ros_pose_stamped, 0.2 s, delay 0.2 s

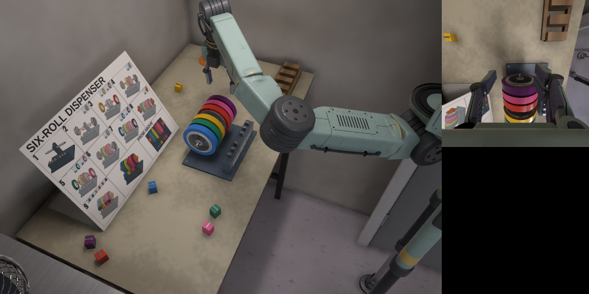R 781 107 168, 3 -12 -99, -96 -29 1, 73. Base. Camera 180 765 864, 45 -49 -74, -74 -67 -1
pose: {position: {x: 0.7805, y: 0.1074, z: 0.1678}, orientation: {x: 0.802, y: -0.593, z: 0.049, w: 0.040}}
gripper: {position: 0.0726}
base: {forward: 0.0000, left: 0.0000, turn_left: 0.000}

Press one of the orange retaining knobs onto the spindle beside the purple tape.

pose: {position: {x: 0.8231, y: 0.0164, z: 0.1620}, orientation: {x: 0.793, y: -0.596, z: 0.102, w: 0.082}}
gripper: {position: 0.0584}
